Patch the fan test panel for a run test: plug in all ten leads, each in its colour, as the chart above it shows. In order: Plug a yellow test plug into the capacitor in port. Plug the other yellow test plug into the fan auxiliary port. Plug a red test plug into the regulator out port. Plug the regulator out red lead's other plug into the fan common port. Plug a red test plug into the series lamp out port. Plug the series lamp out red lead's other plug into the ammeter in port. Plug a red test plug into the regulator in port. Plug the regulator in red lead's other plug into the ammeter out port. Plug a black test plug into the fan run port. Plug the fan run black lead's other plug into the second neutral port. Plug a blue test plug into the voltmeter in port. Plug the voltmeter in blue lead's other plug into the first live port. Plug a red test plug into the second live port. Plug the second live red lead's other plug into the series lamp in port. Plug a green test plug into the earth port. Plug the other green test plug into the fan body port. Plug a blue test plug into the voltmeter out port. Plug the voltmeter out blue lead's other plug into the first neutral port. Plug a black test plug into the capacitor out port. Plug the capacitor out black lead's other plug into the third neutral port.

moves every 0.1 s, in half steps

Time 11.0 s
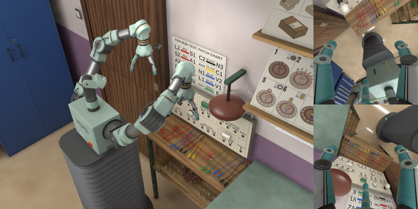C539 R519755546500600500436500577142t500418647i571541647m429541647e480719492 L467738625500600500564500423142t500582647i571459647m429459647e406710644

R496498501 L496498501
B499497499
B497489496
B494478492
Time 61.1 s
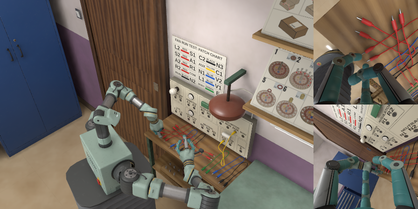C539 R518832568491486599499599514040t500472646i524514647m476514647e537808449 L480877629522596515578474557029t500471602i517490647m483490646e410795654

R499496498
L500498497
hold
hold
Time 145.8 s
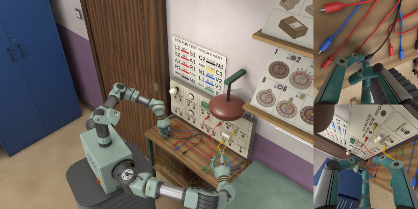C539 R566838539503500600500600500039t500472646i524514646m476514647e533791437 L491884633521597485581474447019t500472603i512495645m489495645e414799653

L498510507
hold
L497500500
hold
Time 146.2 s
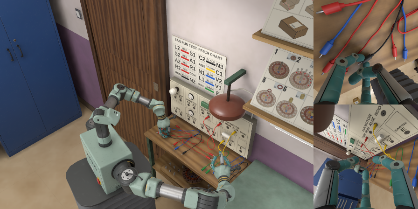C539 R566838539503500600500600500039t500472646i524514646m476514647e533791437 L491886634521597485579474445019t500472603i512495645m489495645e415800652

hold
hold
hold
L499496498
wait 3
Li506497500m493496500
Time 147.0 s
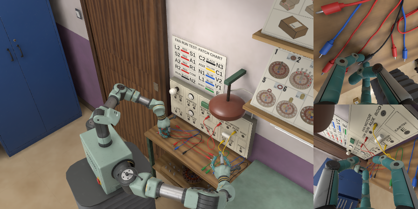C539 R566838539503500600500600500039t500472646i524514646m476514647e533791437 L491886634521597485579474445020t500472603i512495645m489495645e415800652

Lt500500498i509495499m492495499
Lm492495499
Lt500500498i504497500m495497500
Li499499502m499499502
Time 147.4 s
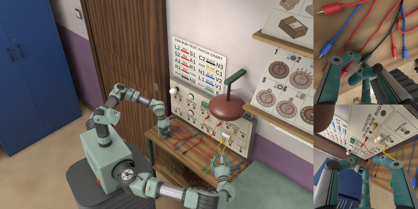C539 R566838539503500600500600500039t500472646i524514646m476514647e533791437 L491886634521597485579474445032t500472601i520490645m481490645e415800652

Li497500502m502500502
Lt500500501
Lt500500502
hold
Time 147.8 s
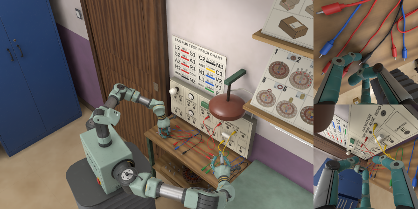C539 R566838539503500600500600500039t500472646i524514646m476514647e533791437 L491886634521597485579474445029t500472602i518490647m483490646e415800652

Li499500500
hold
hold
L497490497
L498482494500496500500
